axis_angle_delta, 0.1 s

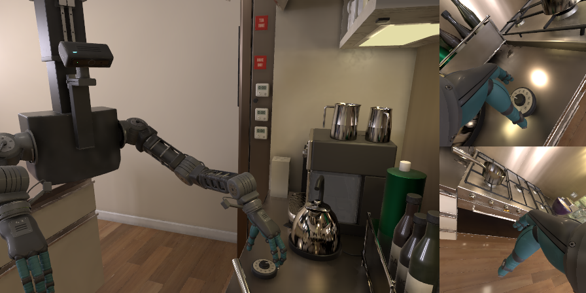R 586 -302 1082, 0 0 -100, 100 0 0, 96, tips 15 -12 123, 21 106 124, 4 106 125, -13 107 122. L 772 255 961, 0 0 -100, -100 -3 0, 96, tips 15 9 124, 24 -103 125, 6 -104 125, -10 -40 66. Camera 1249 -414 1509, -69 68 -24, 71 71 0

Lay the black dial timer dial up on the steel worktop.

right position: 0.0 0.0 0.0
left position: -1.8 -0.1 3.9; rotation: 0.49 0.87 -0.03 0.1; thumb: 0.0 0.0 0.0; index: 0.0 0.0 0.0; middle: 0.0 0.0 0.0; ring: 0.0 0.0 0.0
